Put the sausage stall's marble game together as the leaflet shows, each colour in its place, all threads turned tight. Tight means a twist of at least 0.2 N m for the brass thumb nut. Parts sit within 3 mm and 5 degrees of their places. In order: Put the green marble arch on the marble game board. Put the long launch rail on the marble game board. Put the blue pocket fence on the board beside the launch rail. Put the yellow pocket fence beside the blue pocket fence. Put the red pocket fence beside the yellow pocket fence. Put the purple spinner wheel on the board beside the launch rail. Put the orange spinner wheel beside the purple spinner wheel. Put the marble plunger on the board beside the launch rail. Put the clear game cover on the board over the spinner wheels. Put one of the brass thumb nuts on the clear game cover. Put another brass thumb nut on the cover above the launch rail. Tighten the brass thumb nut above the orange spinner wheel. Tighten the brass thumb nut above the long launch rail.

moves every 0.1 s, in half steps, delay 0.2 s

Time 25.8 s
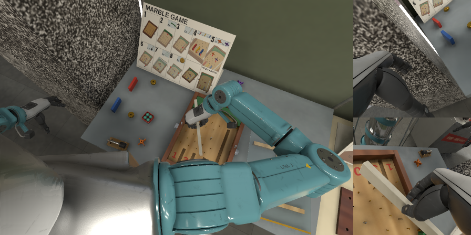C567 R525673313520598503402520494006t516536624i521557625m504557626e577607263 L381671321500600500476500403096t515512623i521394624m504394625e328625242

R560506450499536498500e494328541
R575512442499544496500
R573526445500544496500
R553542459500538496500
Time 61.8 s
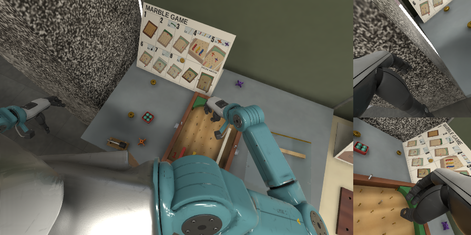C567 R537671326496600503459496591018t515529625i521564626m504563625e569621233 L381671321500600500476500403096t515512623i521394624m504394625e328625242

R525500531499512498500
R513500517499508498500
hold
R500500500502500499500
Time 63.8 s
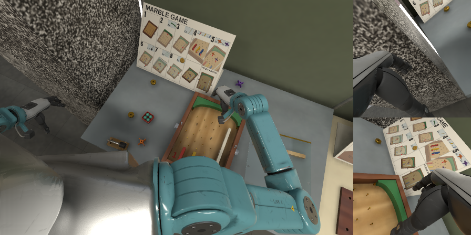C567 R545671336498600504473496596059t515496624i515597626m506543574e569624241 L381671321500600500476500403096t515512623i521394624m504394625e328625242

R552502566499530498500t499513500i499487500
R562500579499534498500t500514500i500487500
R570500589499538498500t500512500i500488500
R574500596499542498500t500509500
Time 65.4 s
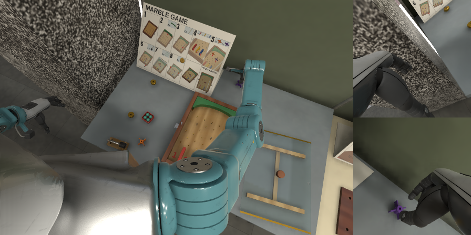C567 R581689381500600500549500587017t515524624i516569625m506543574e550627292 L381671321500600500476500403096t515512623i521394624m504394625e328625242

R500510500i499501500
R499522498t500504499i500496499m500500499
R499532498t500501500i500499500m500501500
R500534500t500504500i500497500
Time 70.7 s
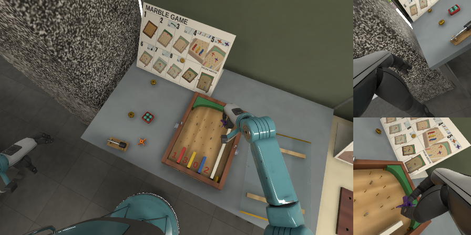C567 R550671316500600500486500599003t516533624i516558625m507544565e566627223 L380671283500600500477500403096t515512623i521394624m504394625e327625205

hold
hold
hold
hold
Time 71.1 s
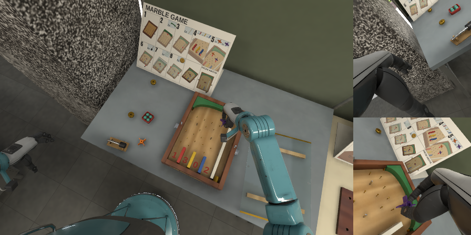C567 R549671317500600499486500599003t516533624i516558625m507544565e566627223 L380671285500600500477500403096t515512623i521394624m504394625e327625205

hold
R499500496
R487500488500496500500
R475502477500490500500
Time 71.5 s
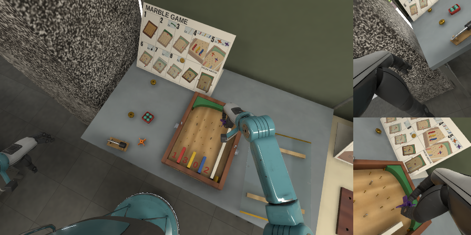C567 R549671317500600499486501599003t516533624i516558625m507544565e566627223 L380671285500600500477500403096t515512623i521394624m504394625e327625205

R461512463500484500500
R453524455500480500500
R463546463500478500500
R477562479500480500500
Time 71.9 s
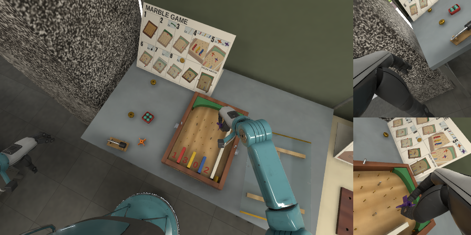C567 R544672313500600500480500598003t516533624i516558625m507544565e566627220 L380671285500600500477500403096t515512623i521394624m504394625e327625205

R491560493500486500500
R497544499
R500522500
R499508498
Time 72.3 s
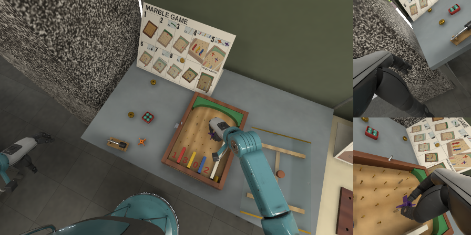C567 R539683308500600500466500594003t516533624i516558625m507544565e565629216 L380671285500600500477500403096t515512623i521394624m504394625e327625205

hold
hold
hold
R501502502502494499500
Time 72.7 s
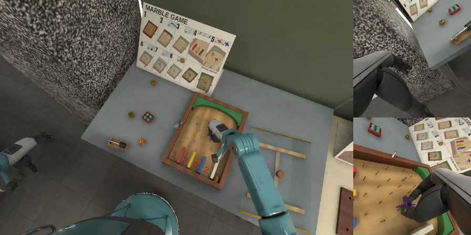C567 R539686307500600500466500594003t516533624i516558625m507544565e564630216 L380671285500600500477500403096t515512623i521394624m504394625e327625205

R501506502503486497500
R503510501504484494500
R500510500
R500512500
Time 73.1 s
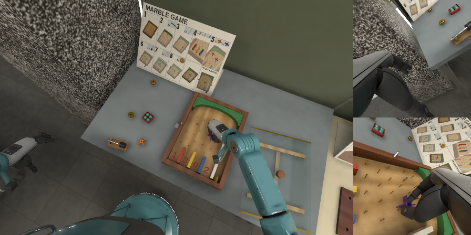C567 R539687308502600501460500592003t516533624i516558625m507544565e565630216 L380671285500600500477500403096t515512623i521394624m504394625e327625205

R500512500
R500510500
R500510500
R500512500
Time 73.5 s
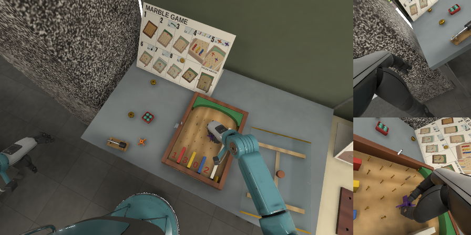C567 R539689308503600502458499591003t516533624i516558625m507544565e564630217 L380671285500600500477500403096t515512623i521394624m504394625e327625205

R500512500
R500510500
R500510500
R500508500
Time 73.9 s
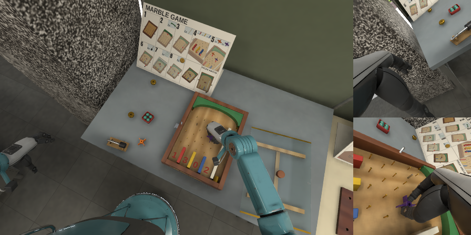C567 R539691308503600502458499591003t516533624i516558625m507544565e564631217 L380671285500600500477500403096t515512623i521394624m504394625e327625205

R500506500
R500502500
Rt500506498i500495499m500500501
Rt500507498i500494499
Rt500506499i500495499
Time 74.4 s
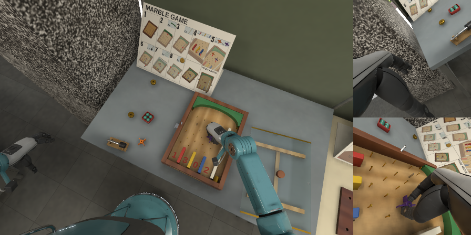C567 R539693308503600502458499591003t516533624i516558625m507544565e563631217 L380671285500600500477500403096t515512623i521394624m504394625e327625205

R500502500t500502500i500498500m500500499
R500504500t500499500i500500499m500500499
Rt500498500i500501499
Rt500498500i500502500
R500498500t500498500i500503500
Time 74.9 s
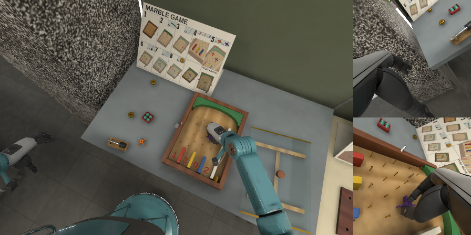C567 R539693308503600502458499591004t516532625i516559626m507544565e563631217 L380671285500600500477500403096t515512623i521394624m504394625e327625205

R500494500t500495500i500508500m500500502
R500482500t500493500i500509500m500499505
R498470501498498501500t500495500m500500504
R480460499498488501500t500497500m500501504
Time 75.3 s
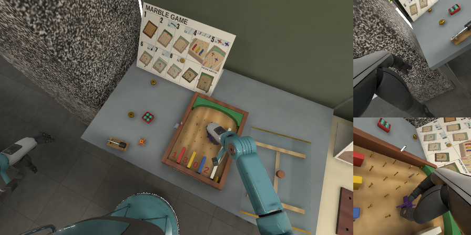C567 R539693308503600502458499591008t515529625i516562625m507544565e563631217 L380671285500600500477500403096t515512623i521394624m504394625e327625205

R457458499500478500500m500501504
R427470498500468500500m500500502
R400482495499462503500m499500502
R385492494499456503500m499500502
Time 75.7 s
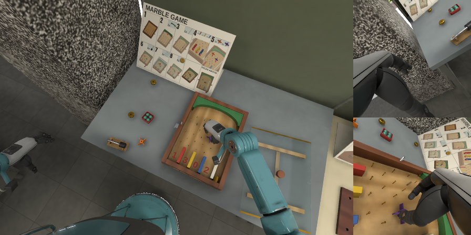C567 R535685307503600502451500587017t515524624i516569626m507544571e566628218 L380671285500600500477500403096t515512623i521394624m504394625e327625205

R378498494499454503500i499500500e461530549
R376500495498454501500e451534552
R374498494498454501500m500500501
R374498494499454503500
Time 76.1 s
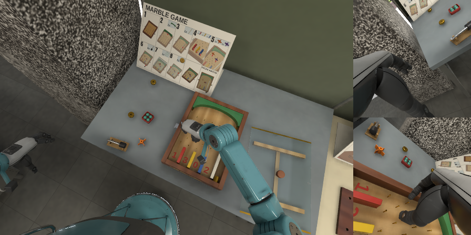C567 R512683307501600502427500568017t515524625i516570626m506544573e561632227 L380671285500600500477500403096t515512623i521394624m504394625e327625205

R376500495499454503500
R385502494498458501500
R394504495498462501500
R411510497499466503500
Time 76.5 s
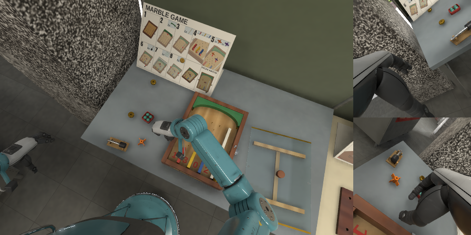C567 R485683306500600501408500540017t515524625i515570626m506544574e549638240 L380671285500600500477500403096t515512623i521394624m504394625e327625205

R433518497499472503500
R458524496500484500500
R482526498500492500500
R496516500
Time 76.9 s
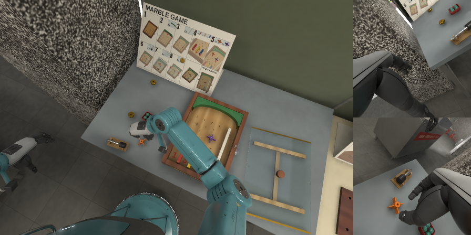C567 R468685305500600500402500518017t515524625i515570626m506544574e536640250 L380671285500600500477500403096t515512623i521394624m504394625e327625205

hold
R500500500
hold
hold
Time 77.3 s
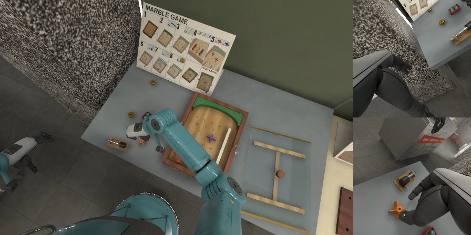C567 R464689305500600500401500512017t515524625i515570626m506544574e533641250 L380671285500600500477500403096t515512623i521394624m504394625e327625205

R500512500t500502500i500498500
R500524500500502500500
R500532500
R500536500502502499500
R500532500
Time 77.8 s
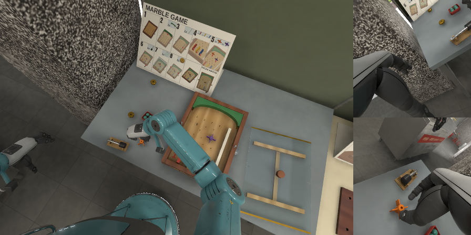C567 R464692305500600500401500513015t515525624i515569626m506544574e533641250 L380671285500600500477500403096t515512623i521394624m504394625e327625205

R500524500
R502512499
hold
R500500500
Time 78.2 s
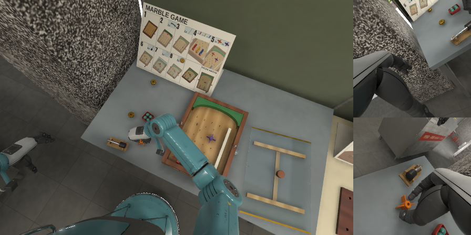C567 R464698305500600500401500514015t515526624i515568626m506544574e531642249 L380671285500600500477500403096t515512623i521394624m504394625e327625205

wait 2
Rt500505500i500493500
hold
Rt500505500i501493500
Rt500504500i501493500
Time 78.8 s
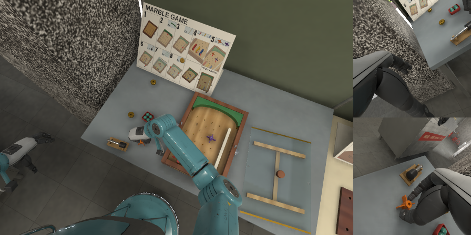C567 R464698305500600500401500514011t515528625i515565626m506544574e531643249 L380671285500600500477500403096t515512623i521394624m504394625e327625205

Rt500504500i501493500
Rt499505500i500493500
Rt500503499i500495498
Rt500508497i501492496m500500498
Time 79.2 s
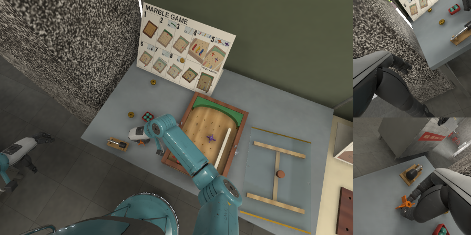C567 R464698305500600501401500514004t516532625i516559627m506544574e531643249 L380671285500600500477500403096t515512623i521394624m504394625e327625205

Rt501512496i502488495m500500497
Rt501513496
R500492500t502513496m500500497
R500476500m500500497
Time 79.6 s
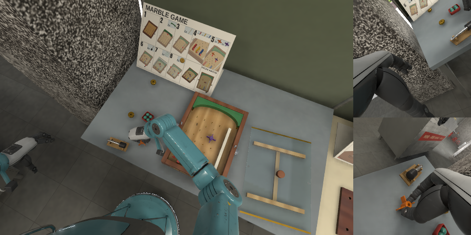C567 R464698305500600500401500514003t515532624i516557625m506544572e531643249 L380671285500600500477500403096t515512623i521394624m504394625e327625205

R501454502500506500500i502488496m500500497
R500436500498516501500m500500497
R515424505498528501500
R541418512500538500500m500500497e533494486
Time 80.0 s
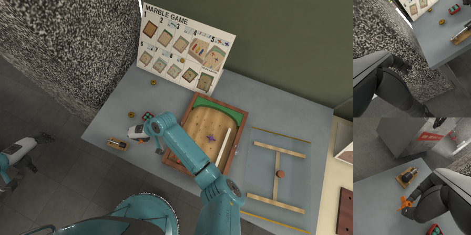C567 R464691305500600500401500517002t515533624i516557626m506544569e533642249 L380671285500600500477500403096t515512623i521394624m504394625e327625205

R570430523500544500500
R599458531500548500500m500500497
R617482538500550500500
R622496540500552500500m500500497
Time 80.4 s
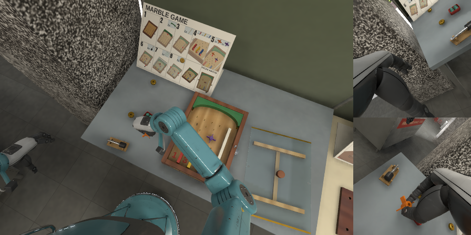C567 R475676308500600500410500544002t515533624i516557626m506544566e540640246 L380671285500600500477500403096t515512623i521394624m504394625e327625205

R622500540499552498500
R622500540499550498500
R617504538500548500500
R609514536500546500500
